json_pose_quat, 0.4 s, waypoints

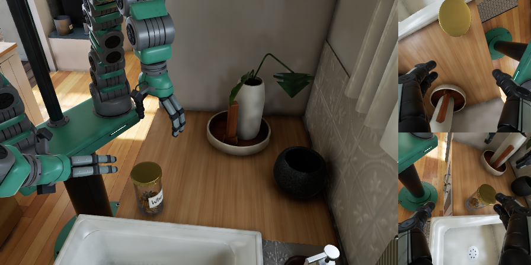R 522 -229 1108, -8 76 -65, 82 42 38, 112, tips 0 -65 146, 12 64 147, -12 64 147. L 560 -24 1140, 0 0 -100, -100 -6 0, 104, tips 0 61 145, 12 -60 147, -12 -60 147. Camera 1010 -478 1600, -45 64 -62, 81 58 1
{"right": {"position": [0.522, -0.229, 1.108], "rotation": [0.229, -0.410, -0.810, -0.352], "gripper": 0.112, "thumb": [0.000, -0.065, 0.146], "index": [0.012, 0.064, 0.147], "middle": [-0.012, 0.064, 0.147]}, "left": {"position": [0.560, -0.024, 1.140], "rotation": [0.001, 0.727, -0.687, -0.003], "gripper": 0.104, "thumb": [0.000, 0.061, 0.145], "index": [0.012, -0.060, 0.147], "middle": [-0.012, -0.060, 0.147]}}

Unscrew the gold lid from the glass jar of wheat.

{"right": {"position": [0.530, -0.240, 1.072], "rotation": [0.291, -0.521, -0.663, -0.451]}, "left": {"position": [0.589, -0.113, 1.113], "rotation": [0.001, 0.555, -0.832, -0.001]}}
